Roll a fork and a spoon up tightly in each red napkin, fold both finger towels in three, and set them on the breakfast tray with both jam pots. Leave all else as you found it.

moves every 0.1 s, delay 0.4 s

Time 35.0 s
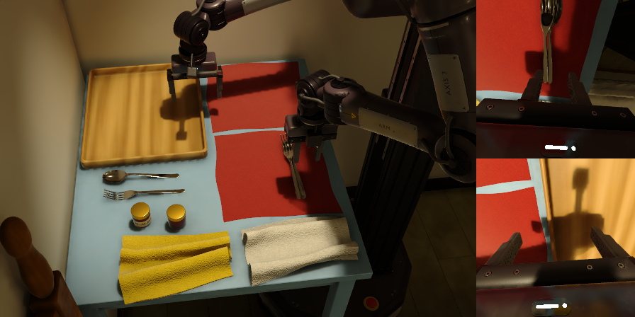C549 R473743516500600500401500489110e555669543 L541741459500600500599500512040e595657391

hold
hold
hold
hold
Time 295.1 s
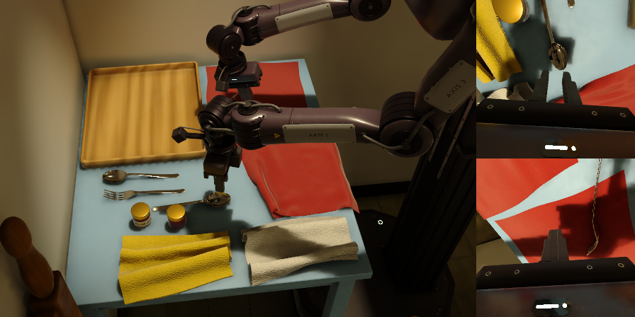C549 R509747514532595503407530522000e575668520 L490741440500600500519500598021e574664413

R502505509501500497500 L486504500500486500500
R501504507500499497500 L490503500500489500500
R501502504 L494502500500493501500
hold
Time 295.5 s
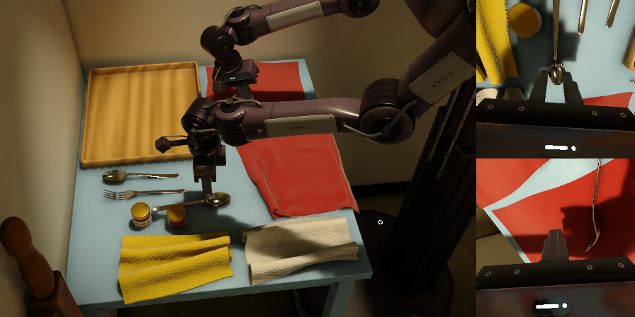C549 R509749519539592504410537521000e570667522 L483743440501600500496500600024e565660416

hold
hold
hold
hold
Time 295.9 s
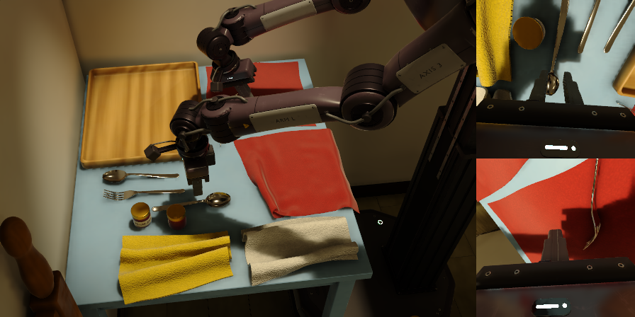C549 R509752523544590505412542521000e566666524 L476745440500600500476500597024e558655419

hold
L502498499
hold
hold
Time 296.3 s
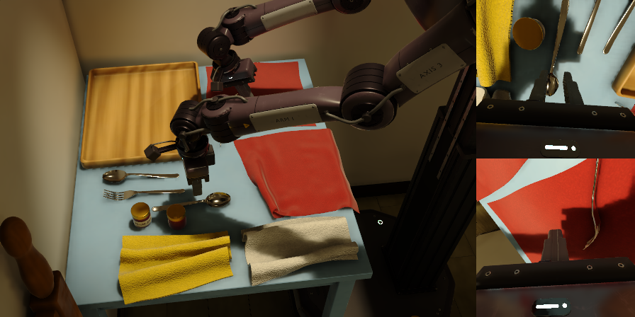C549 R509752523543590505411542521000e566666524 L476745440500600500476500597024e558655419

hold
R497501501498496499500
R491503503496492499500
R486504504495490500500
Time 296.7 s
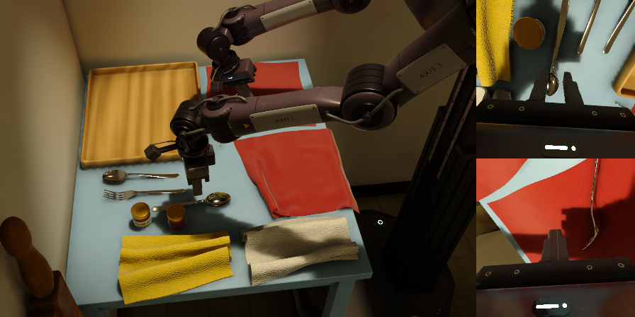C549 R509752523543590505411542521000e566666524 L476745440500600500476500597024e558655419

R484504503495490500500
R484502501498494500500
R486499499500498500500
R488499497
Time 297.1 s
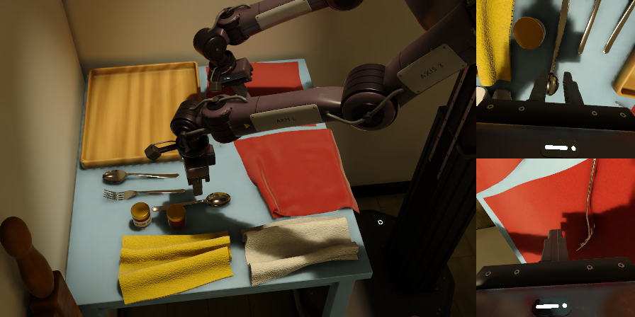C549 R507753524544590505411543512000e562665525 L476745440500600500476500597024e558655419

R489499497
R490500498 L502499499
R490500499
R491502498
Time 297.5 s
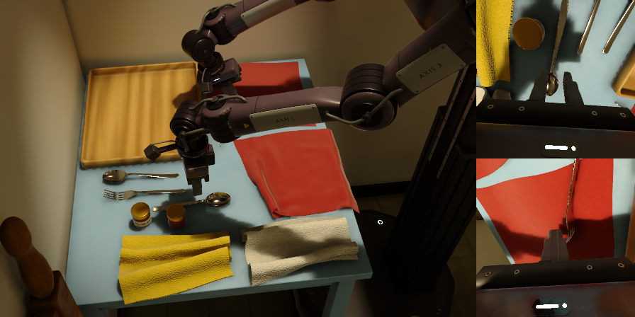C549 R499754524544590505410544504000e552660527 L476745440500600500476500597024e558655419

R493502497500500501500
R496497496500501504500
R499491494500502507500
R502487492500504511500e534522506
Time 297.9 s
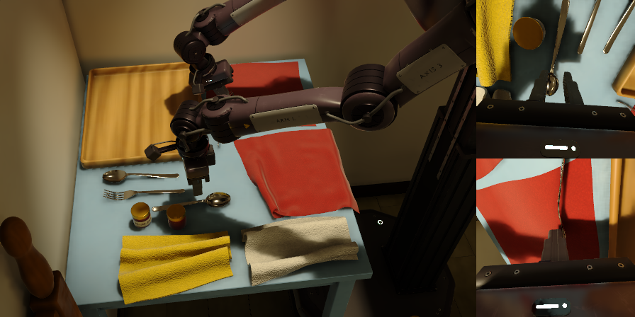C549 R494755524544590505410544504000e544655526 L476745440500600500476500597024e558655419

R503484488500506515508e541523504
R503485485500506516500
R503488482500506515517
R502491480499505514500
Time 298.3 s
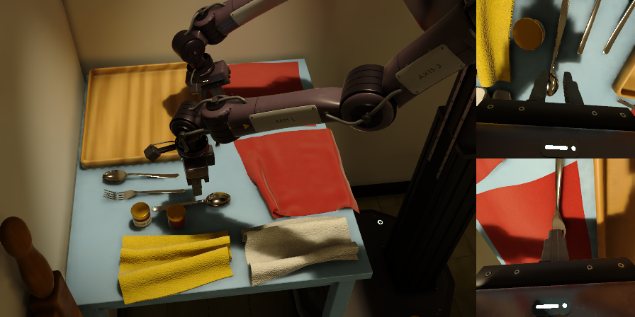C549 R492754522537593504407537506000e545656526 L476745440500600500476500597024e558655419

R501494479499505513515
R501496482499504511500
R501497486499503508500
R501498492499502505500
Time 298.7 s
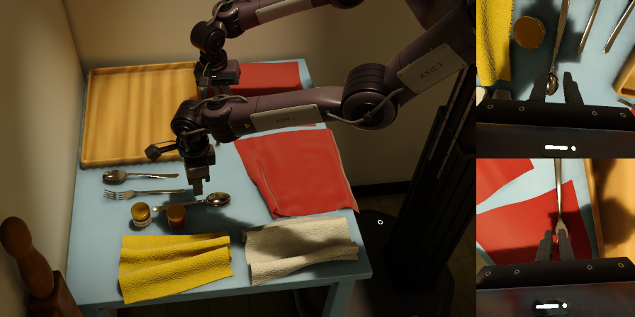C549 R492748516515599502402515514016e564665527 L477745440500600500476500597024e558655419

hold
R501499499
hold
hold
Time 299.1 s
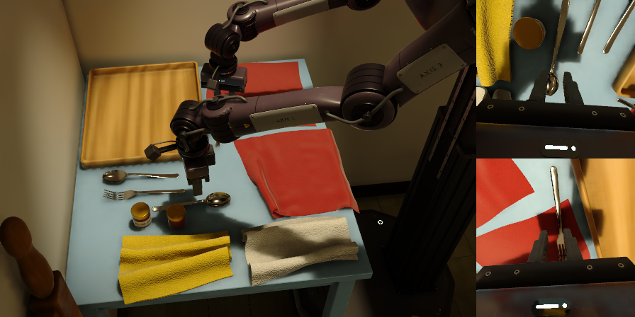C549 R492747509501600500402501519024e573667529 L476745440500600500476500597024e558655419

hold
R502499499
R503499499
hold
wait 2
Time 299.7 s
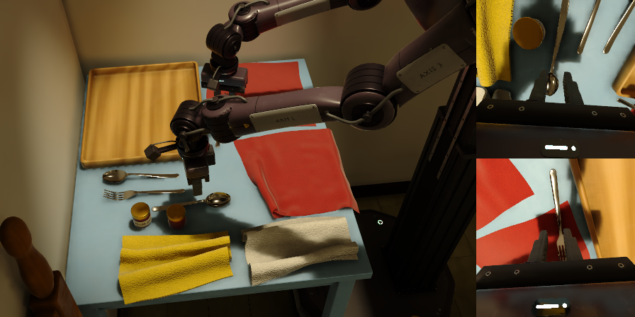C549 R492747508500600500402500520024e574668530 L476745440500600500476500597024e558655419

R498504499500498500500
R496511499500497500500
R496516499500497500500
R496518499500497500500
R498518500
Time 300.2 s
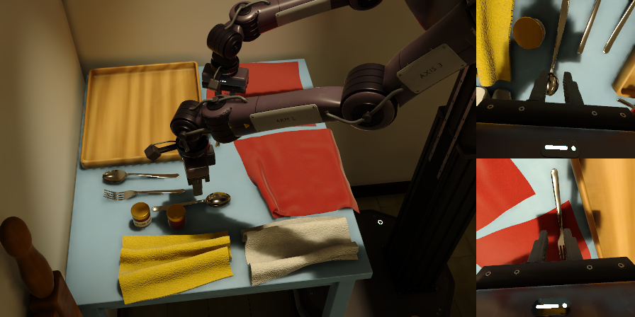C549 R493747508500600500402500520024e575668530 L476745440500600500476500597024e558655419

R500515500
R502510499
R502506499
hold
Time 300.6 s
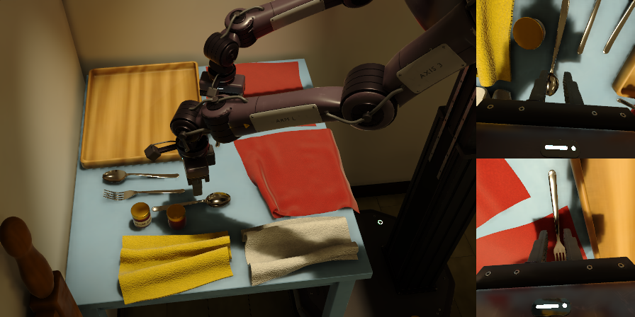C549 R491752508500600500401500516024e570666531 L476745440500600500476500597024e558655419

hold
hold
R501499499500499500497
hold
